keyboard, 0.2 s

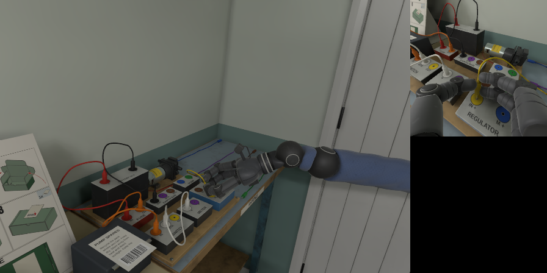R 35 414 738, -86 50 8, 9 0 100, 4, tips 0 -15 158, 15 9 160, -15 13 160. Base. Camera 1304, 3 33 94, 100 -8 0

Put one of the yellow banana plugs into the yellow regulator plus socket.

> d3 x4
